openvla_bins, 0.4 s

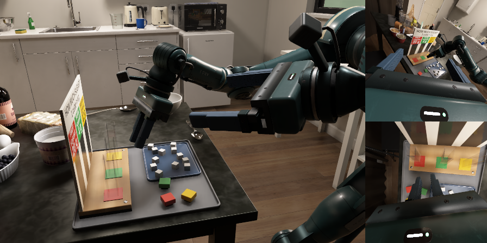R -108 45 681, -38 91 17, -48 -35 80, 23. L 53 -34 414, -80 -1 60, 51 -53 68, 110. Base. Camera 454, -2 -91 -40

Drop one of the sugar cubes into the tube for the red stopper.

159 141 170 128 82 108 54 128 128 128 128 128 128 255 128 128 128
